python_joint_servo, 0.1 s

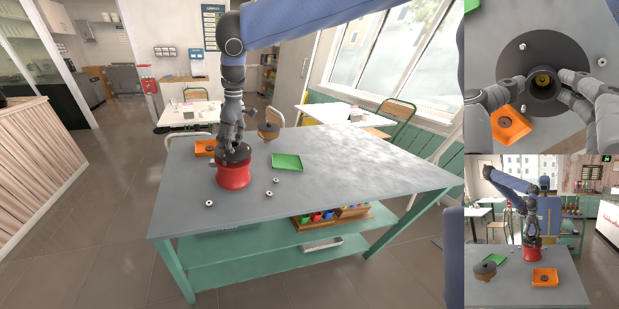R joints 137 26 -120 113 -67 36 34, 667 -84 1021, 0 0 -100, -76 65 0, 42, tips 0 -33 176, 15 32 178, -15 32 178. Torso joints 502. Camera 143 -15 1336, 82 -10 -57, -12 -99 0
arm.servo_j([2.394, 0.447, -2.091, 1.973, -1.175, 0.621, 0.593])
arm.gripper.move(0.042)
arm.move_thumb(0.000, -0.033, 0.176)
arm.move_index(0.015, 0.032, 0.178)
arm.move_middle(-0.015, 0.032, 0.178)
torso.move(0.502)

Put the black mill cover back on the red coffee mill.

arm.gripper.move(0.049)
arm.move_thumb(0.000, -0.037, 0.176)
arm.move_index(0.015, 0.036, 0.178)
arm.move_middle(-0.015, 0.036, 0.178)
